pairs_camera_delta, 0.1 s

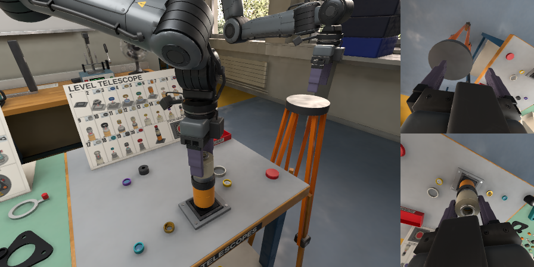R 5 67 462, 4 88 48, -38 46 -80, 51. L 390 -163 667, 4 88 48, -68 38 -63, 94. Base. Camera 1272, -4 -88 -48

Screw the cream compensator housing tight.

R: position x=+1 y=+0 z=+0 rotation rx=+1.6 ry=+24.1 rz=+13.2 grip=-10 | L: position x=+0 y=+0 z=+0
